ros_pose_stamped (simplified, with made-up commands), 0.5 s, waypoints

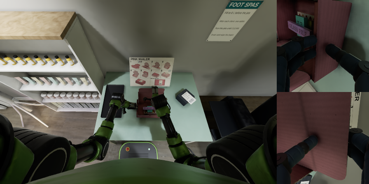R 523 -118 251, 89 -1 -45, 45 -1 89, 27, tips 0 -17 146, 12 28 147, -12 28 147. L 453 29 73, -1 -75 -66, 2 66 -75, 13, tips 0 13 144, 12 -17 147, -12 -17 147. Base. Head 0 60. Camera 96 1 976, 50 0 -87, 0 -100 0
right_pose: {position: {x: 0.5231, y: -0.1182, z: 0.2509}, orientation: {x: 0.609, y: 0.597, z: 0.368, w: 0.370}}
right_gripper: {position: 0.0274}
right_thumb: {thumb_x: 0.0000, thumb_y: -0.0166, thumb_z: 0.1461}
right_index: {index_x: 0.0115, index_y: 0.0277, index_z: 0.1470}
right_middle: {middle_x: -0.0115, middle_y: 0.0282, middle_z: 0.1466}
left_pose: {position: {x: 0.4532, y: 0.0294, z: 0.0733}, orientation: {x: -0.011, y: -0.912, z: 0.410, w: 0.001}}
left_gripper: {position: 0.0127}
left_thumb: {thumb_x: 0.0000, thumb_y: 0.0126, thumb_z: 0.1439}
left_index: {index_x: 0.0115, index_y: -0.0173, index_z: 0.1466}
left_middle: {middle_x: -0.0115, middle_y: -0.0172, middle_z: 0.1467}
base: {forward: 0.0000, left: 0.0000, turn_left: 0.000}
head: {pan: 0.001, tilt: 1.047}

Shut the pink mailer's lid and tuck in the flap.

right_pose: {position: {x: 0.5063, y: -0.1179, z: 0.2402}, orientation: {x: 0.589, y: 0.580, z: 0.394, w: 0.401}}
right_gripper: {position: 0.0000}
right_thumb: {thumb_x: 0.0000, thumb_y: 0.0129, thumb_z: 0.1295}
right_index: {index_x: 0.0115, index_y: -0.0009, index_z: 0.1371}
right_middle: {middle_x: -0.0115, middle_y: 0.0003, middle_z: 0.1364}
left_pose: {position: {x: 0.4524, y: 0.0286, z: 0.0671}, orientation: {x: -0.010, y: -0.914, z: 0.405, w: 0.003}}
left_gripper: {position: 0.0000}
left_thumb: {thumb_x: 0.0000, thumb_y: 0.0122, thumb_z: 0.1438}
left_index: {index_x: 0.0115, index_y: -0.0111, index_z: 0.1455}
left_middle: {middle_x: -0.0115, middle_y: -0.0112, middle_z: 0.1454}
base: {forward: 0.0002, left: 0.0000, turn_left: 0.000}
